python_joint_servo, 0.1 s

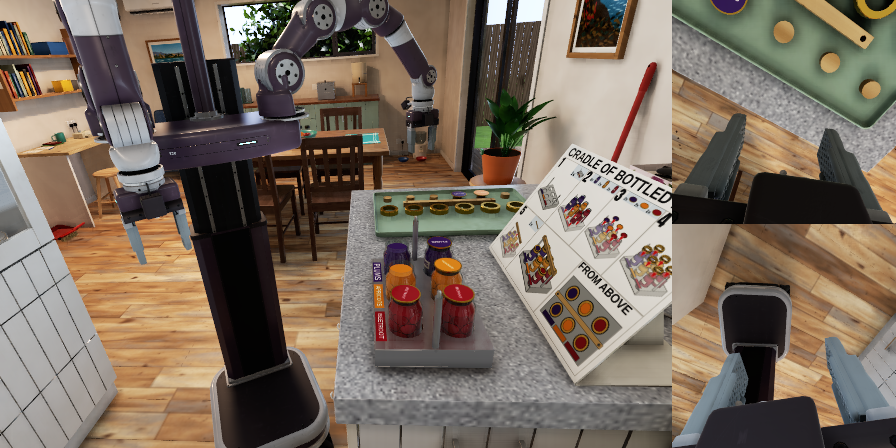R joints -10 23 33 111 0 14 -4, 360 -135 175, 0 0 -100, 23 -97 0, 68. L joints 98 43 27 69 0 40 -103, -3 661 173, 0 0 -100, -9 -100 0, 63. Torso joints 942. Base. Camera 1025 -36 480, -85 31 -43, 37 93 -6
right.servo_j([-0.170, 0.396, 0.570, 1.944, -0.001, 0.239, -0.063])
right.gripper.move(0.068)
left.servo_j([1.702, 0.759, 0.470, 1.203, 0.004, 0.706, -1.791])
left.gripper.move(0.063)
torso.move(0.942)
base.move(0.000, 0.000, 0.000)

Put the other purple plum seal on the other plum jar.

right.servo_j([-0.167, 0.398, 0.569, 1.941, -0.001, 0.241, -0.067])
left.servo_j([1.701, 0.752, 0.473, 1.210, 0.005, 0.702, -1.790])
base.move(-0.033, 0.036, -0.107)
